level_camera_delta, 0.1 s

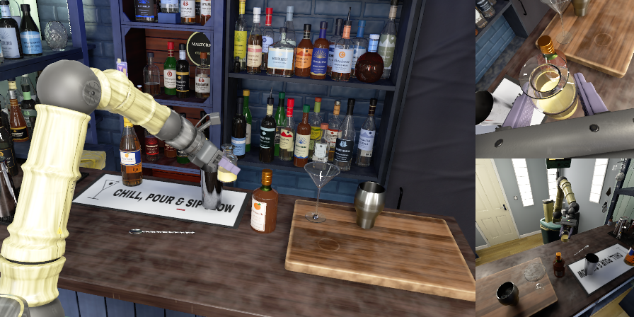R -4 449 992, 71 62 35, 44 0 -90, 53. Camera 1677, 2 40 92, 100 -4 0

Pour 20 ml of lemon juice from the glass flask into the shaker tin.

R457510521500487500490
